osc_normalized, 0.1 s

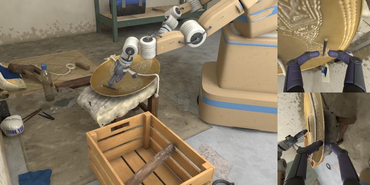R 558 164 345, 39 62 -68, -36 -58 -73, 0, tips 0 -10 146, 0 5 146. L 681 397 280, 43 -19 -88, 29 95 -6, 20, tips 0 19 130, 0 -18 130. Camera 325 1397 807, 20 -85 -48, -97 -23 0

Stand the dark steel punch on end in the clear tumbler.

[0.000, 0.000, 0.000, 0.000, 0.000, 0.000, 0.99, 0.000, 0.000, 0.000, 0.000, 0.000, 0.000, 0.012, 0.002, -0.029, 0.002, -0.012, 0.014, 0.68, 0.000, 0.000, 0.000, 0.000, 0.000, 0.000]
